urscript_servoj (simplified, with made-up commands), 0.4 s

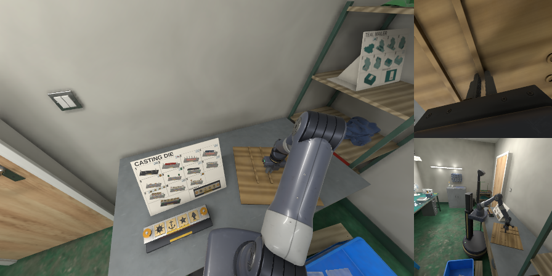R joints 16 57 81 0 42 -24, 531 -138 22, 0 0 -100, 13 -99 0, 12. Torso joints 537. Base. Head 9 45. Camera 22 166 765, 70 11 -71, 16 -99 0
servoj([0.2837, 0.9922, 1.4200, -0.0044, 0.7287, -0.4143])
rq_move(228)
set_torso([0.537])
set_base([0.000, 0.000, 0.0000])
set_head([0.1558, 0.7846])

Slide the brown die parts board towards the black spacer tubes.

servoj([0.2567, 1.0129, 1.3689, -0.0055, 0.7608, -0.3901])
rq_move(255)
set_base([0.000, 0.000, -0.0004])
